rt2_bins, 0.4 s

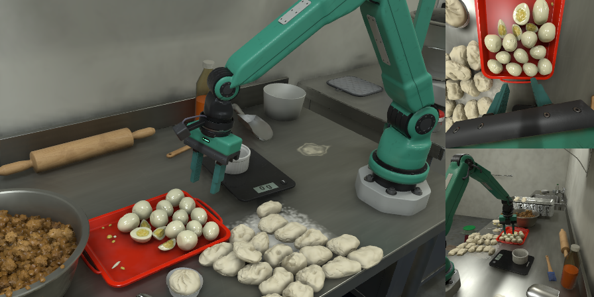R 440 199 96, 10 5 -99, 87 -50 7, 45. Camera 325 1003 619, 9 -87 -48, -99 -14 7

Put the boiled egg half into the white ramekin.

0 175 174 123 123 122 181 121
